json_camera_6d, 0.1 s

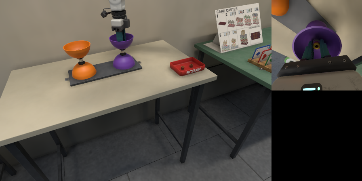R -72 -248 855, 5 79 61, 30 -60 75, 25. Base. Camera 461, -5 -79 -61
{"arm": {"position": [-0.072, -0.248, 0.855], "rotation": [-0.953, -0.145, 0.266, 0.299, -0.595, 0.746], "gripper": 0.025}, "base": [0.000, 0.000, 0.000]}

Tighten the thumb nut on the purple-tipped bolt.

{"arm": {"position": [-0.073, -0.248, 0.854], "rotation": [-0.694, -0.410, 0.591, 0.718, -0.453, 0.529], "gripper": 0.000}, "base": [0.000, 0.000, 0.000]}
